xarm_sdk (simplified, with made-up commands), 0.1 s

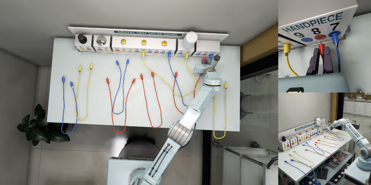R 803 -342 58, 78 1 -63, 0 -100 -1, 13. Base. Camera 494 35 1264, 9 1 -100, 5 -100 0
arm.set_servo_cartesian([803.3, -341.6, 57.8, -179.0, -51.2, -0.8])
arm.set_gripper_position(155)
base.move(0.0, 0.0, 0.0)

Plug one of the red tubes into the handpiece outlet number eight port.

arm.set_servo_cartesian([807.7, -341.2, 58.0, -179.1, -50.4, -0.7])
arm.set_gripper_position(0)
base.move(0.2, 0.0, 0.0)
